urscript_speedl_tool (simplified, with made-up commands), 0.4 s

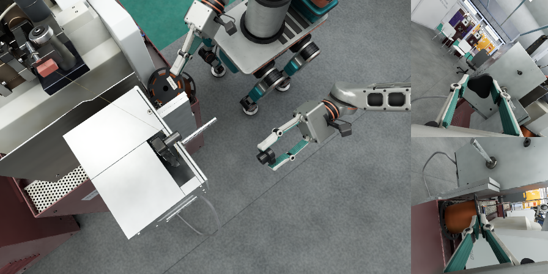R -95 688 371, -52 46 -72, -32 -89 -33, 5. L 156 686 122, -80 0 -60, -49 -56 66, 54. Camera 1578, -2 97 24, 100 2 0

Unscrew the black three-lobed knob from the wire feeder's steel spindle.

right: speedl(in_tool([0.000, 0.000, 0.000, 0.00, 0.00, 0.00]), a=5)
right: rq_move(255)
left: speedl(in_tool([0.005, -0.011, -0.001, 0.00, 0.00, 0.00]), a=5)
left: rq_move(175)
